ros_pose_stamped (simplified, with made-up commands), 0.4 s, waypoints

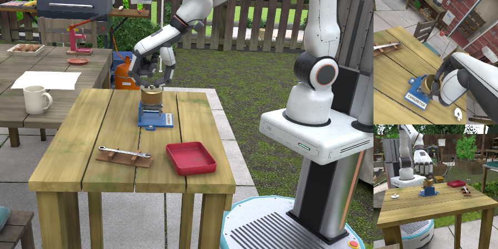R 602 -178 110, 0 1 -100, 90 -43 -1, 2, tips 24 49 155, 26 85 157, 9 61 105, -14 57 94, -30 55 84. Base. Camera 1139 784 477, -53 -75 -40, -83 55 6
pose: {position: {x: 0.6016, y: -0.1784, z: 0.1096}, orientation: {x: -0.845, y: -0.534, z: -0.002, w: 0.006}}
gripper: {position: 0.0023}
thumb: {thumb_x: 0.0243, thumb_y: 0.0493, thumb_z: 0.1549}
index: {index_x: 0.0258, index_y: 0.0845, index_z: 0.1567}
middle: {middle_x: 0.0087, middle_y: 0.0614, middle_z: 0.1051}
ring: {ring_x: -0.0139, ring_y: 0.0573, ring_z: 0.0941}
little: {little_x: -0.0304, little_y: 0.0554, little_z: 0.0842}
base: {forward: 0.0000, left: 0.0000, turn_left: 0.000}

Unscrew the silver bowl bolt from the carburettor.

pose: {position: {x: 0.5996, y: -0.1777, z: 0.1101}, orientation: {x: -0.947, y: -0.322, z: 0.001, w: -0.001}}
thumb: {thumb_x: 0.0243, thumb_y: 0.0487, thumb_z: 0.1550}
index: {index_x: 0.0258, index_y: 0.0843, index_z: 0.1566}
middle: {middle_x: 0.0083, middle_y: 0.0617, middle_z: 0.1047}
ring: {ring_x: -0.0140, ring_y: 0.0571, ring_z: 0.0942}
little: {little_x: -0.0302, little_y: 0.0553, little_z: 0.0841}
